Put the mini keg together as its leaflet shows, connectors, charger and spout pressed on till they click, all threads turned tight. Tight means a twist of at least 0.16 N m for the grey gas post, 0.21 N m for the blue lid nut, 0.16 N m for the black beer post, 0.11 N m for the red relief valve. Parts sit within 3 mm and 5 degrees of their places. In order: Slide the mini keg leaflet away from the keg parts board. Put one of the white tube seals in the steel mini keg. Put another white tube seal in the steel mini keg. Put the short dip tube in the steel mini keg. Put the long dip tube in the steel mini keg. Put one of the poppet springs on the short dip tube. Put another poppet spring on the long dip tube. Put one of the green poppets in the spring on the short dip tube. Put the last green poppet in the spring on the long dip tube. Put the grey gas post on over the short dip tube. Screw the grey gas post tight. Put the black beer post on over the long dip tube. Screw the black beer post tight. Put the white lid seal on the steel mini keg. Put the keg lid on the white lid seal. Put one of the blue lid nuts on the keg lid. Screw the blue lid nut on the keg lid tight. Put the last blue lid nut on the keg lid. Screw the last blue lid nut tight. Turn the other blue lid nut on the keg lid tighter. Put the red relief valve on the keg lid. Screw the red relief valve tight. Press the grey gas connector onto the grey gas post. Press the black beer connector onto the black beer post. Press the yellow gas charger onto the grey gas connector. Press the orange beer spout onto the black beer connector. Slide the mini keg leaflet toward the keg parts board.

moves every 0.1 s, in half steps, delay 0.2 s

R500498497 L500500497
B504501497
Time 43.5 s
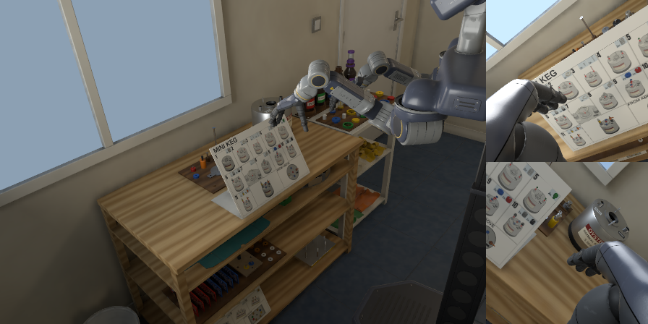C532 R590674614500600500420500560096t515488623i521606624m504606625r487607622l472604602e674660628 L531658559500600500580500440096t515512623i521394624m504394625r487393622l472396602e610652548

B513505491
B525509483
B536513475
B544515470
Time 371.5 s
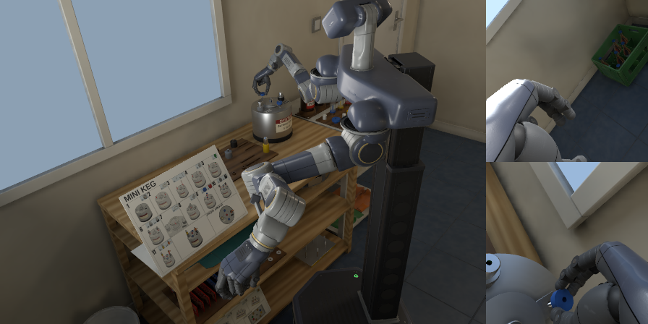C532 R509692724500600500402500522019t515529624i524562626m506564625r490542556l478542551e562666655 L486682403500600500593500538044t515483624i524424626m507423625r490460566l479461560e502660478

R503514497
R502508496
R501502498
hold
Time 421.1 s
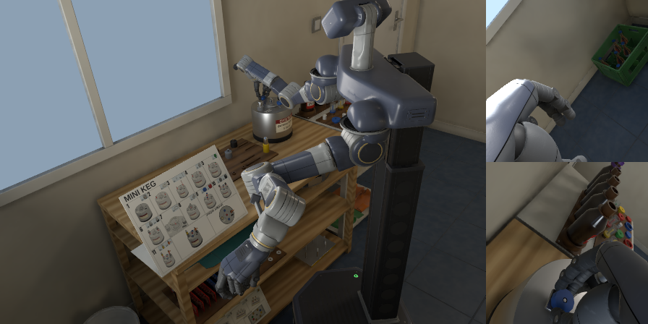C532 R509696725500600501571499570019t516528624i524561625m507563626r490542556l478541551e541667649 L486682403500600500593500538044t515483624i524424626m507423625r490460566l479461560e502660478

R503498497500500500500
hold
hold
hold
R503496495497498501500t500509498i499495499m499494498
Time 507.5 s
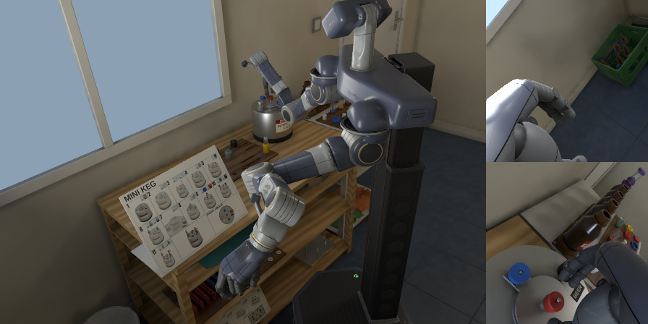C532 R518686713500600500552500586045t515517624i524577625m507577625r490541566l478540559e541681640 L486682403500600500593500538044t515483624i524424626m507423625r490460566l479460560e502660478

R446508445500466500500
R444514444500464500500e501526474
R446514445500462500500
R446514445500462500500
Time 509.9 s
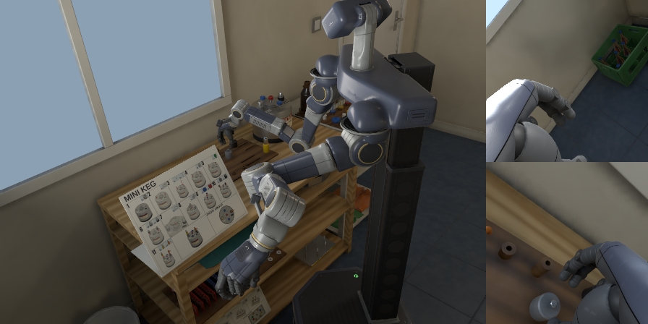C532 R462728658500600500435500576045t515517624i524577625m507577625r490540566l479539560e547704610 L486683403500600500593500538044t515483624i524424626m507423625r490460566l479460560e502660478

hold
hold
hold
R504518500
R504538500
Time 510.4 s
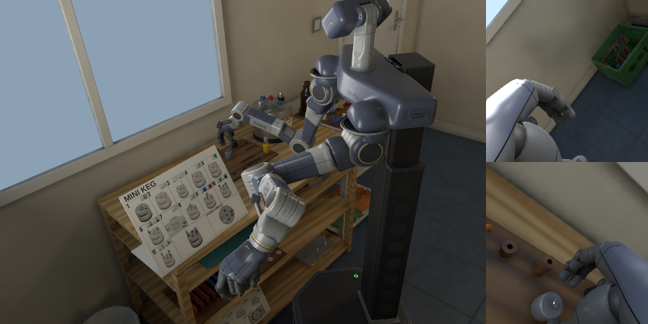C532 R462728658500600500435500576045t515517624i524577625m507577625r490540566l479539560e547705610 L486683403500600500593500538044t515483624i524424626m507423625r490460566l479460560e502660478

R502540501
R502532501502500501500
R503522499
R503512499
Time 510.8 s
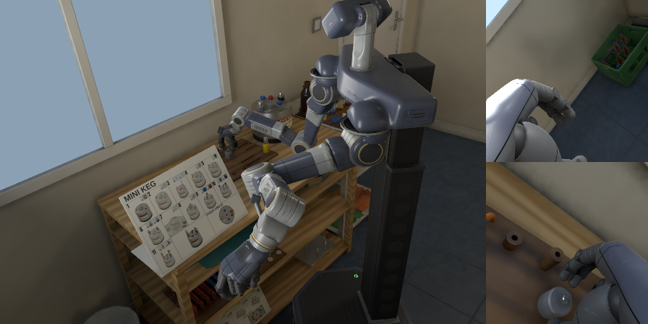C532 R462737658500600500435500576045t515517624i524577625m507577625r490540566l479539560e549706608 L486683403500600500593500538044t515483624i524424626m507423625r490460566l479460560e502660478

hold
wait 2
Rt500505500i500495500m500495500
R500498500
Ri500495500m500495500
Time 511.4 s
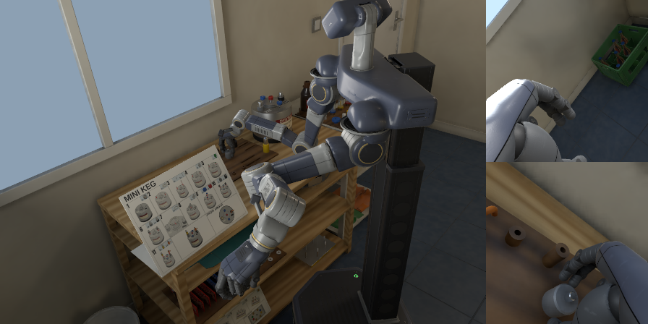C532 R462738658500600500435500576045t515517624i524577625m507577625r490540566l479539560e550706608 L486683403500600500593500538044t515483624i524424626m507423625r490460566l479460560e502660478

Rt500504500i500495500m500495500
Rt500504500i500495500m500495500
Ri500495500m500495500
Rt500499500i500495500m500500499
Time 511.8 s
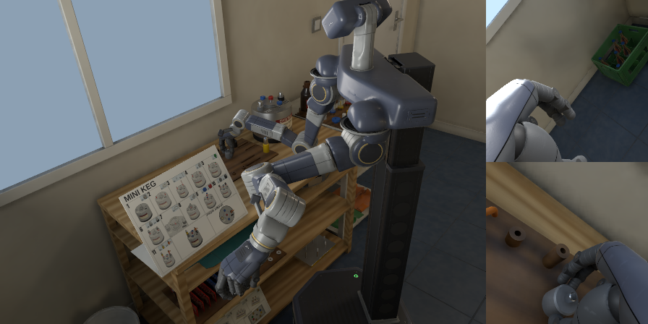C532 R462738658500600500435500576033t515522624i524570625m507570626r490540566l479539560e550706608 L486683403500600500593500538044t515483624i524424626m507423625r490460566l479460560e502660478

Rt501506499i500497499m500496499
Rt502520495i499492498m499491497r500500498l500501498
Rt503532490i498488496m499486495r500500497l501500497
Rt503530490i498487496m499486494l501500497
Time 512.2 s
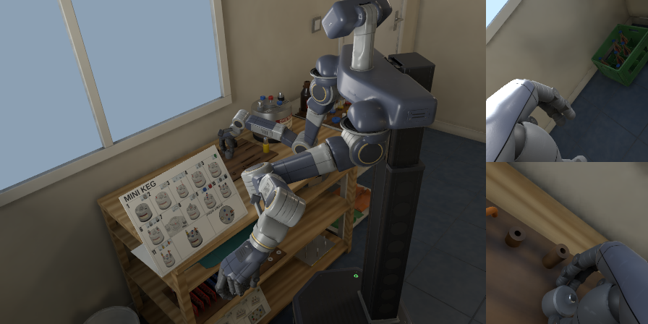C532 R462738658500600500435500576029t515523624i524567625m506568625r490540566l479539559e550706608 L486683403500600500593500538044t515483624i524424626m507423625r490460566l479460560e502660478

Ri498486495m500484494r500500497l501500497
Rt502529490i498485495r500500497
Rr500500497l500500498
Rt503531489m499484494r500500497l500500498
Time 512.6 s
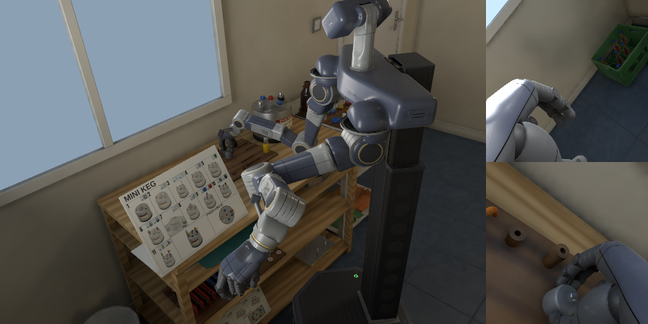C532 R462738658500600500435500576027t515525624i524566625m507568625r490540562l479539556e550706608 L486683403500600500593500538044t515483624i524424626m507423625r490460566l479460560e502660478

Rl500500498
Rt503532488i498485495m499483493r500501497l500501498
hold
Rt503533488i497484495m499482493l500501499
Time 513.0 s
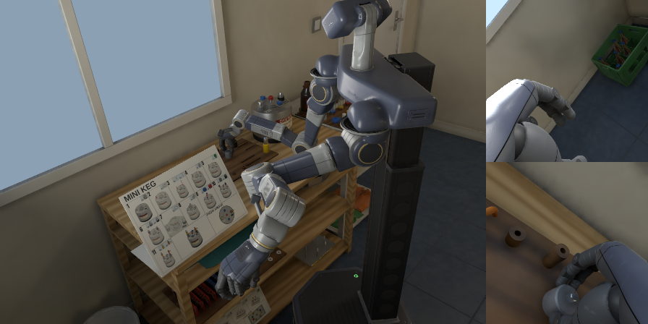C532 R462738658500600500435500576027t515525624i525566625m507568625r491541558l479540553e550706608 L486683403500600500593500538044t515483624i524424626m507423625r490460566l479460560e502660478

Rr499501498l500501499
hold
R504486502
R505464503r500502499l500501499
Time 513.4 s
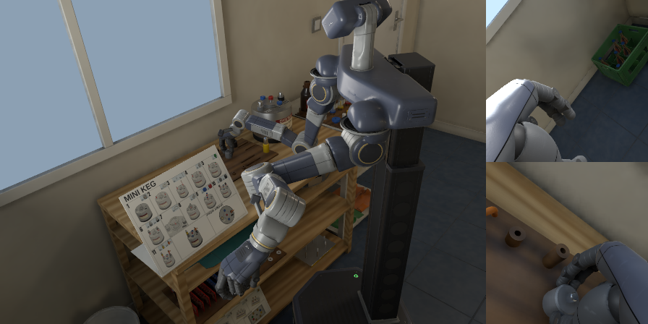C532 R462738658500600500435500576027t515525624i524566625m507568625r490542556l478541551e550706608 L486683403500600500593500538044t515483624i524424626m507423625r490460566l479460560e502660478

R513438510500502500500
R525416522500504500500e489486528
R539410535500506500500e493484534
R553416548498506499500
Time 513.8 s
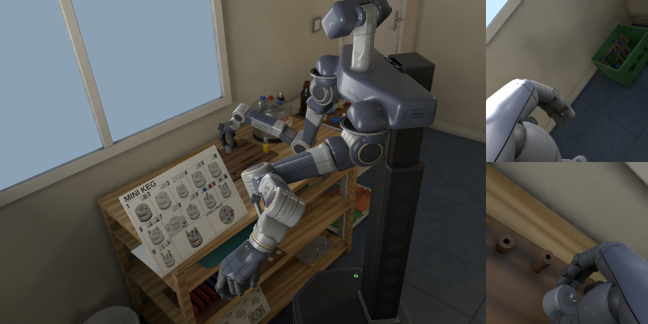C532 R465726661500600501436499577027t515525624i524566625m507568625r490543556l478542550e548705611 L486683403500600500593500538044t515483624i524424626m507423625r490460566l479460560e502660478

R562424557498508499500
R565428560500508500500
R563428560500508500500
R563428560500508500500
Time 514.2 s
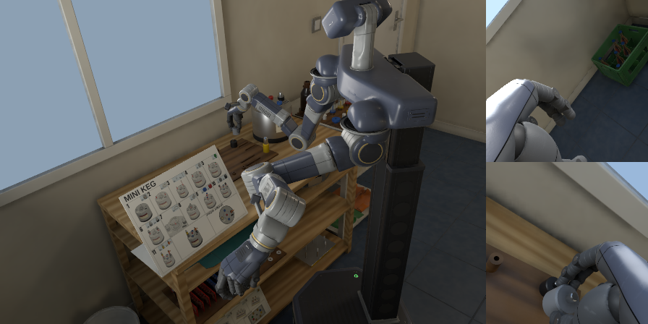C532 R477709673500600500441500581027t515525624i524566625m507568625r490543556l478542550e548701618 L486683403500600500593500538044t515483624i524424626m507423625r490460566l479461560e502660478

R565428560500510500500
R565428560500510500500
R563428560500508500500
R564428558501508498500
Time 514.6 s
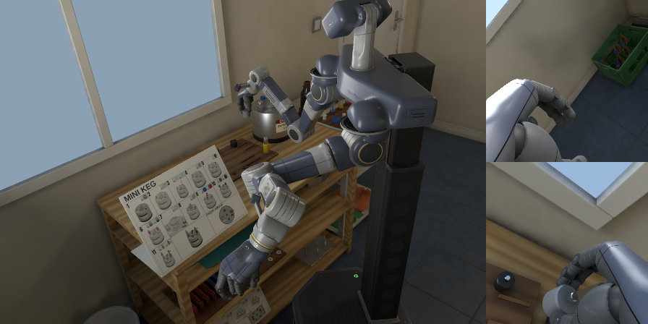C532 R490693686499600500447499584027t515525624i524566625m507568625r490543556l478542550e547695627 L486683403500600500593500538044t515483624i524424626m507423625r490460566l479460560e502660478

R562438557501508498500
R555460552500508500500e515470540
R541486536500506500500
R522508514
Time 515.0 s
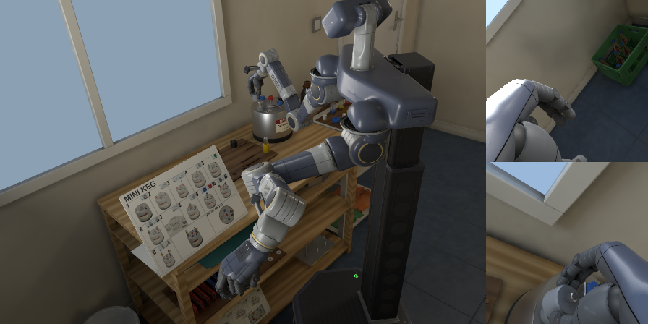C532 R503681699500600500452500587027t515525624i524566625m507568625r490543556l478542550e549688637 L486683403500600500593500537044t515483624i524424626m507423625r490460566l479460560e502660478

R506518501
R501514498
R501506498
hold
